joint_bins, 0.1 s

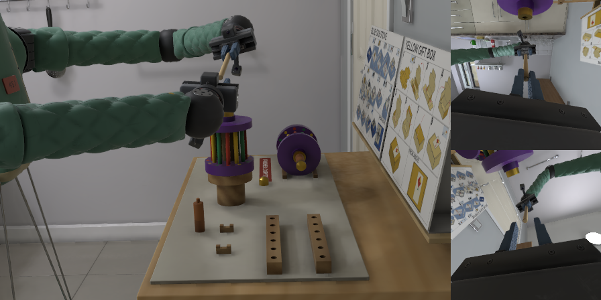R joints 74 80 -80 116 8 45 -97, 668 -301 315, 18 98 11, -98 17 9, 34. L joints 85 37 -80 107 -35 36 -71, 704 -118 352, -17 -97 -20, 95 -21 22, 10. Torso joints 617. Camera 647 -1590 509, 2 97 -26, 100 -4 -5

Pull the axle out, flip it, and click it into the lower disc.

134 131 125 128 109 129 146 79 139 127 121 127 123 132 138 0 128
